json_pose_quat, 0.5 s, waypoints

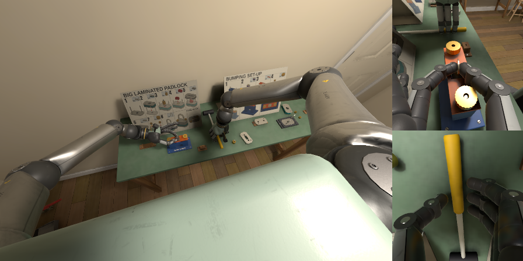R 463 -266 878, 3 -2 -100, 3 100 -2, 27, tips 0 -23 145, 23 22 146, 0 21 146, -23 22 147. L 486 -7 954, -23 -91 -34, -97 26 -4, 0, tips 0 9 145, 23 -82 143, 0 -6 147, -23 -82 143. Base. Head -16 58. Camera 121 -20 1600, 50 -15 -85, -28 -96 0
{"right": {"position": [0.463, -0.266, 0.878], "rotation": [0.017, 0.017, 1.000, -0.011], "gripper": 0.027, "thumb": [0.000, -0.023, 0.145], "index": [0.023, 0.022, 0.146], "middle": [0.000, 0.021, 0.146], "ring": [-0.023, 0.022, 0.147]}, "left": {"position": [0.486, -0.007, 0.954], "rotation": [0.445, 0.491, -0.656, 0.361], "gripper": 0.000, "thumb": [0.000, 0.009, 0.145], "index": [0.023, -0.082, 0.143], "middle": [0.000, -0.006, 0.147], "ring": [-0.023, -0.082, 0.143]}, "base": [0.000, 0.000, 0.000], "head": [-0.286, 1.021]}

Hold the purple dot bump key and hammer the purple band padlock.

{"right": {"position": [0.463, -0.266, 0.867], "rotation": [0.025, 0.016, 1.000, 0.000], "gripper": 0.025, "thumb": [0.000, -0.021, 0.145], "middle": [0.000, 0.020, 0.146], "ring": [-0.023, 0.020, 0.147]}, "left": {"thumb": [0.000, 0.002, 0.142], "middle": [0.000, 0.000, 0.144]}, "head": [-0.284, 1.019]}
